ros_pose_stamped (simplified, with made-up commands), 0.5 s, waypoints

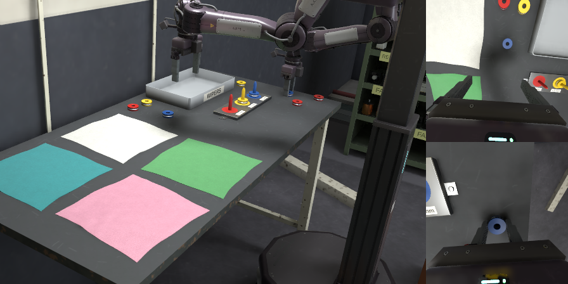R 364 -284 14, 0 0 -100, -1 -100 0, 39. L 522 266 185, 0 0 -100, 0 -100 0, 110. Base. Camera -303 1568 671, 43 -80 -43, -86 -51 8
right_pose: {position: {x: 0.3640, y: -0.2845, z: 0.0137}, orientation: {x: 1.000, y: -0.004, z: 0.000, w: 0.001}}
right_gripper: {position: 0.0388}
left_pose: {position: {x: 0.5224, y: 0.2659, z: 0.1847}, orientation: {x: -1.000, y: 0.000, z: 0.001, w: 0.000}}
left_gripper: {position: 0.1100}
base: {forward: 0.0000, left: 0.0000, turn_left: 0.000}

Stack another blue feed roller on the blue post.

right_pose: {position: {x: 0.3695, y: -0.2760, z: 0.0866}, orientation: {x: 1.000, y: -0.004, z: 0.000, w: 0.001}}
right_gripper: {position: 0.0303}
left_pose: {position: {x: 0.5223, y: 0.2658, z: 0.1848}, orientation: {x: -1.000, y: 0.000, z: 0.000, w: 0.000}}
base: {forward: -0.0002, left: 0.0002, turn_left: 0.000}
